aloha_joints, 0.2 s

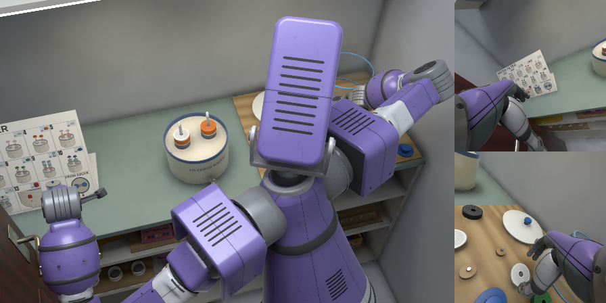R joints 7 95 -39 96 46 -6 51, 362 -512 67, 1 0 -100, 100 -5 1, 56, tips 15 11 124, 24 82 125, 6 82 125, -10 40 66. L joints 21 60 24 127 63 -96 21, 392 376 312, 0 0 -100, -100 0 0, 96, tips 15 12 123, 21 -106 124, 4 -106 125, -13 -107 122. Torso joints 497. Base. Camera -337 417 1307, 51 -36 -78, -61 -80 -3
[0.365, 1.053, 0.426, 2.212, 1.104, -1.667, 0.366, 1.00, 0.015, 0.012, 0.123, 0.021, -0.106, 0.124, 0.004, -0.106, 0.125, -0.013, -0.107, 0.122, 0.130, 1.661, -0.678, 1.673, 0.797, -0.106, 0.886, 0.58, 0.015, 0.011, 0.124, 0.024, 0.082, 0.125, 0.006, 0.082, 0.125, -0.010, 0.040, 0.066, 0.497, 0.000, 0.000, 0.000]

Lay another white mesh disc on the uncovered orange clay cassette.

[0.366, 1.053, 0.425, 2.213, 1.104, -1.667, 0.367, 1.00, 0.015, 0.012, 0.123, 0.021, -0.106, 0.124, 0.004, -0.106, 0.125, -0.013, -0.107, 0.122, 0.100, 1.621, -0.642, 1.646, 0.824, -0.113, 0.828, 0.59, 0.015, 0.011, 0.124, 0.024, 0.082, 0.125, 0.006, 0.082, 0.125, -0.010, 0.041, 0.065, 0.497, 0.000, 0.000, 0.000]
